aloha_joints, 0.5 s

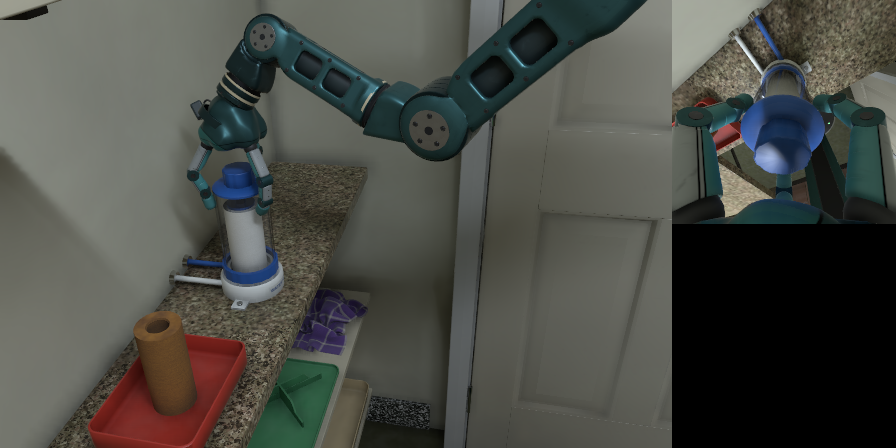R joints 1 36 79 26 -84 142, 613 40 169, 0 0 -100, -75 -66 0, 79, tips 0 -49 152, 40 23 152, -41 24 152. Torso joints 803. Base. Camera 60 717 608, 43 -75 -50, -88 -47 -5
[0.016, 0.628, 1.374, 0.451, -1.461, 2.479, 0.53, 0.000, -0.049, 0.152, 0.040, 0.023, 0.152, -0.041, 0.024, 0.152, 0.803, 0.000, 0.000, 0.000]

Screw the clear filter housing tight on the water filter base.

[-0.049, 0.581, 1.464, 0.125, -1.353, 2.975, 0.44, 0.000, -0.040, 0.151, 0.031, 0.018, 0.151, -0.031, 0.018, 0.150, 0.803, 0.000, 0.000, 0.000]
